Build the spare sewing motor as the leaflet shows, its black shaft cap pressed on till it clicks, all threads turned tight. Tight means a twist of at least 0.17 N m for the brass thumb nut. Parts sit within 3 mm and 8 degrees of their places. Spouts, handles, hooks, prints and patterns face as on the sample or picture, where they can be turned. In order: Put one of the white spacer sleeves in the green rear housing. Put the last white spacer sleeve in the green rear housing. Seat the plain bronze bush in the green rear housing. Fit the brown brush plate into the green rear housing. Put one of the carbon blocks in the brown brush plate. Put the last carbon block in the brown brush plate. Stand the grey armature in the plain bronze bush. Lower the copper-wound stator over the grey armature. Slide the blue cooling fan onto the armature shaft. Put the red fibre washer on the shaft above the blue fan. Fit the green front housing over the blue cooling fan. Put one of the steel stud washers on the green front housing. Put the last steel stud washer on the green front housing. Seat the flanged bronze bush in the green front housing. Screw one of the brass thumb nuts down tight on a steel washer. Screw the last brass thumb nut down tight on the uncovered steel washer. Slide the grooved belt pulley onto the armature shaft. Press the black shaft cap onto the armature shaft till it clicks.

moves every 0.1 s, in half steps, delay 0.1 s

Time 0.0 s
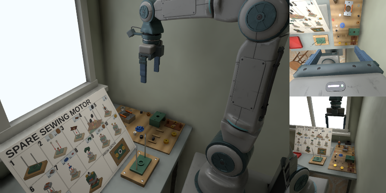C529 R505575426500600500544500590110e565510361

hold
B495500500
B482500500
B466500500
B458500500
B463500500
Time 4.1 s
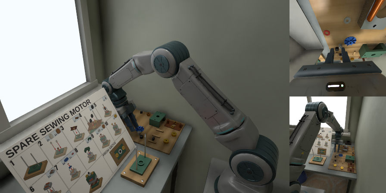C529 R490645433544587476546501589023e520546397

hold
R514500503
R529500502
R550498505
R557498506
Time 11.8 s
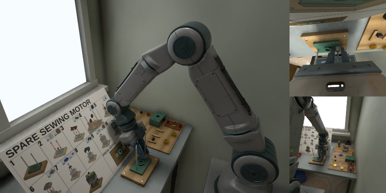C529 R502642391544587477547500589020e530528376

R502402499
R502390499
R501388502500502500500
R496402511500510500500
R489422520500520500500
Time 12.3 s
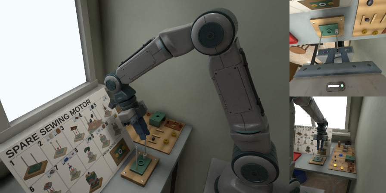C529 R502616392543587476549500587020e543519370

R481454537500540500500
R470480552500558500500
R465498565500572500500
R459506572501578502504
R458514575503580501500
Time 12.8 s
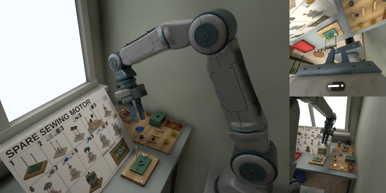C529 R494611405525587459585500552024e541522378

R458520575503580501500
R456528576503580501500
R457532577503580501500
R456538580503580501500
R457540582504580500500
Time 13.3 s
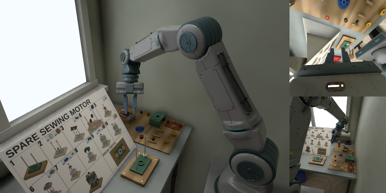C529 R483618425492588454599500483024e536529388

R457540582504580500500
R457538582504580500500
R460538583504580498500
R460538583504580498500
R459538586504580498500
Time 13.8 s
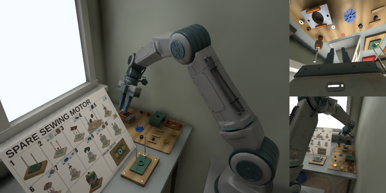C529 R473628447466590472563499423024e531535394

R461540587502580499500
R463540586502580499500
R465540585504578498500
R467542575503572497500
R471542565501560497500
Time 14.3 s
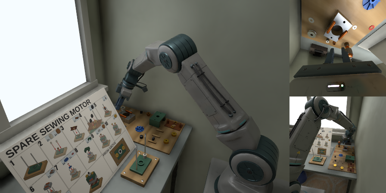C529 R464638469458591500499500400024e523544398

R481542546502542499500
R489538524502524499500
R495524509502510499500
hold
hold
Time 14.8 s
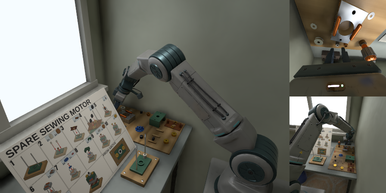C529 R462645476460591509478500402024e518550399

R501500497500500500500
R500502500
R500512500
R500522500
R502526499
R502524499
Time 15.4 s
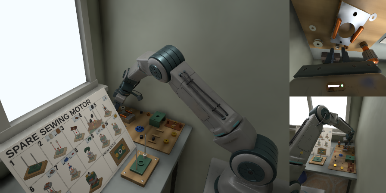C529 R462649475460591509478500402024e517552400

R500522500
R500520500
R500512500
hold
hold
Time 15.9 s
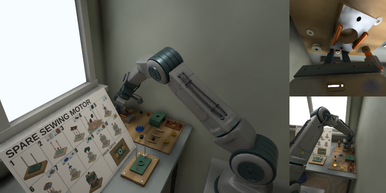C529 R462653475460591509478500402024e517553401

R500500500500500500486
hold
hold
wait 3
R500480500
R502458495500498500500
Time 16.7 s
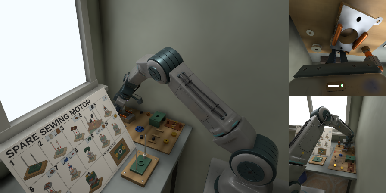C529 R462652475460591509478500402013e517553401

R516436476500484500500
R531430452500470500500e533442470
R544432431500458500500
R550438415500448500500
R553444407498442501500
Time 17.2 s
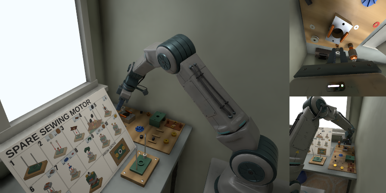C529 R469635462458591499506501400013e526538393

R554446404497438499500
R550452400497430499500
R546458395499424498500
R542466395499420498500
R537470395499418498500
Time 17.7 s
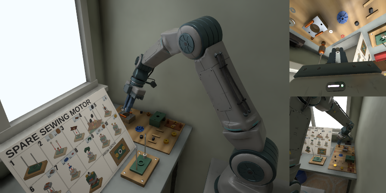C529 R481624439465591477556501417013e537528386

R534474398497418499500
R535474400497418499500
R536476402499416498500
R534476402500416500500
R530478404499418498500
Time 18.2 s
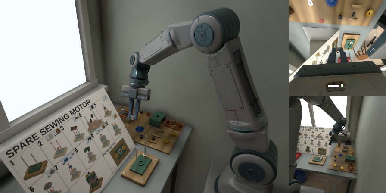C529 R490617411492591459599501483013e545520376

R526480408499418498500
R519486413499418498500
R513490420497418499500
R507494425497420499500
R502496429500420500500
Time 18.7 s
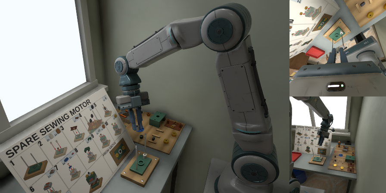C529 R494613391519591463588500547013e547518370

R500498435500426500500
R498500444500436500500
R496500460500454500500
R498500475500470500500
R499500487500484500500
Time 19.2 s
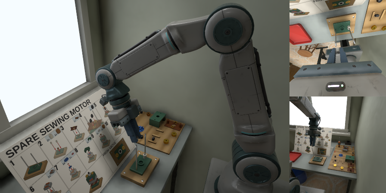C529 R494613377536591479549500587013e546517363

R500500496
hold
hold
R501508502
R503518501
R502520499
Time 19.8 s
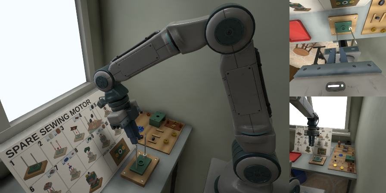C529 R494614376537591481546500589013e545517363

R500516500
R500512500
R500512500
hold
R500502500
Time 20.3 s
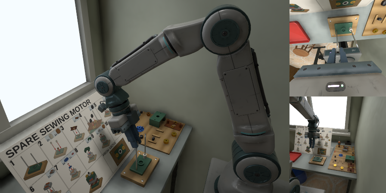C529 R494618376537591480546500589013e544518364

hold
hold
R500518500
R500538500
R500560500
R500572500
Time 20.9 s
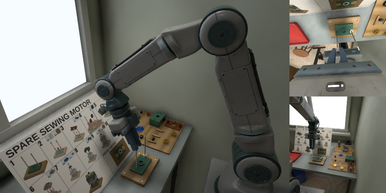C529 R494622376537591480546500589013e542519364

R500580500
R500580500
R500572500
R500560500
R500542500
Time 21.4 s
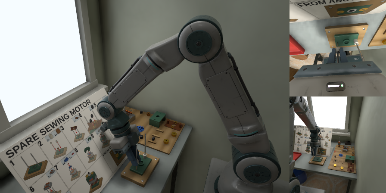C529 R494642376537591480546500589013e530526368

R500526500
hold
R500502500
hold
hold
R500500500500500500510
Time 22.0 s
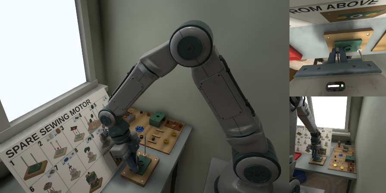C529 R494647376537591480546500589013e528527369

R500500500500500500507
hold
hold
hold
hold
R500478500
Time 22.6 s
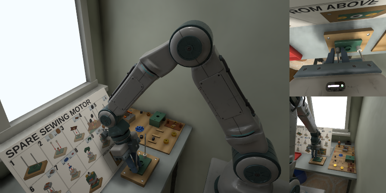C529 R494647376537591480546500589020e528527369

R500452500
R500420500
R501400502
R501388502
R506388499500502500500
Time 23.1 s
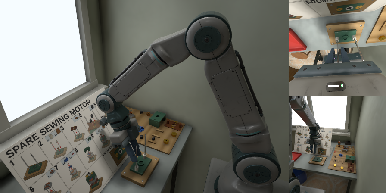C529 R494627376537591481546500589020e539520365

R524400496500510500500
R547420497499522498500
R564458507497542499500
R562492521497558499506
R532512549500572500500
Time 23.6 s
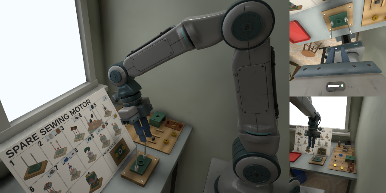C529 R505611377530591471569501573026e557513362

R495520574500578500500
R468524592500580500500
R458524599499580498500
R457524602500582500500
R455524602500582500500
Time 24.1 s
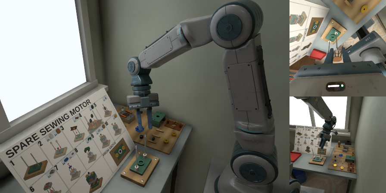C529 R499616400504591458600500510026e550517372

R456524604500580500500
R454524605502580499500
R454524605503580501500
R455524607503582501500
R455526607501580502500
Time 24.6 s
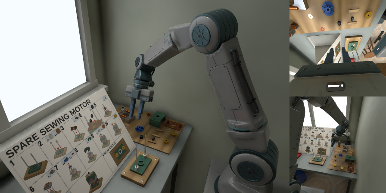C529 R488623427476591466581500442026e542524383

R453528608500578500500
R446534602500570500500
R437540595503560501500
R430548585503546501500
R425552574503534501500e437566536
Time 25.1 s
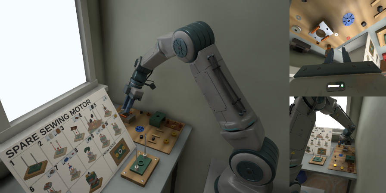C529 R474632453461591485536500407026e531535393

R422556567500526500500
R423556559500522500500
R440546548503516501500
R457530532503512501500
R474514516
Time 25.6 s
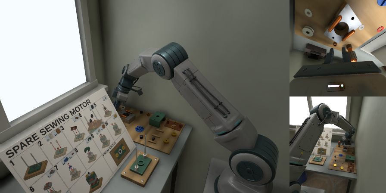C529 R459644468459591492518500402026e519551402

hold
hold
hold
R499512498
R499524498
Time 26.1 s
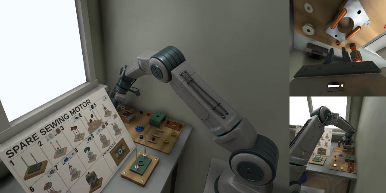C529 R457645468459591493517500401026e518553402

R501528497
R502524499
R500520500
R500518500
R500512500
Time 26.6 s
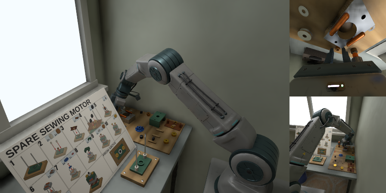C529 R457652468459591493517500401026e518555404

hold
R500500500
R499498498500500500474
hold
R500500500
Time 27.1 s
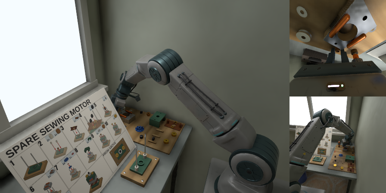C529 R457652468459591493517500401015e517555404

hold
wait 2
R500480500
R501456497500498500500
R506428484500488500500
R514412468500476500500
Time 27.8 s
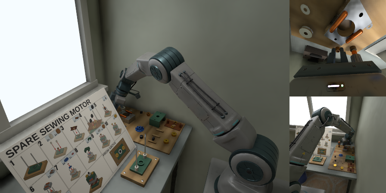C529 R458644467459591492520500402014e519552402

R521402454500464500500
R525400443500454500500
R527402441500450500500
R529404437497450499500
R534410428497442499500
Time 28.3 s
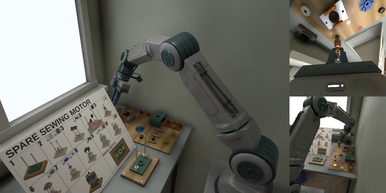C529 R464619453465591477555501417014e528538395

R539422420500434500500
R543446409500426500500
R545470402499422498500
R548488401499418498500
R549498402497416499500
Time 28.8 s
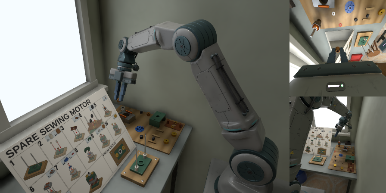C529 R474607430485591461594501466014e535528386

R551500402497416499500
R550502404499418498500
R550500404500418500500
R549500407500418500500
R548500409499418498500
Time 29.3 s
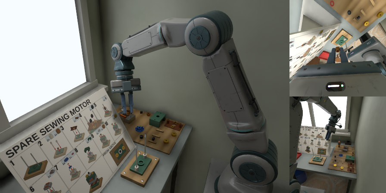C529 R486607408512591460595501531014e540523378

R547502412499418498500
R544514416500420500500
R541534423500428500500
R530566443499448498500
R517596469499470498500
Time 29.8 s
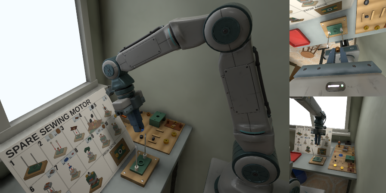C529 R497614385536591479551500586014e546517366

R506610489
R500606496
R499586498501500502500
R498560501
R501530502
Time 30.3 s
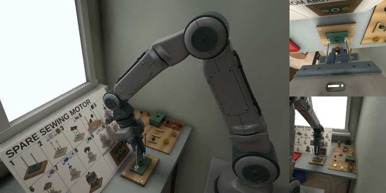C529 R498638383537591480546500589014e535523370

R501510502
hold
hold
R500516500
R500530500
R500532500
